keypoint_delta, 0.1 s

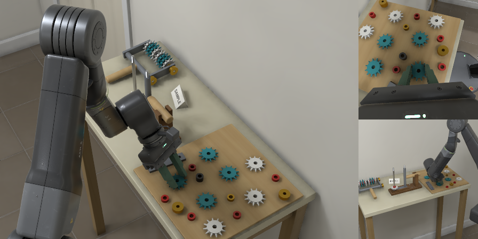R -7 1075 888, 46 84 -30, -55 0 -84, 35. Camera 1102, 0 70 72, 100 0 0

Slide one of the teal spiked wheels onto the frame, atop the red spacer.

R500498500495500492506499508
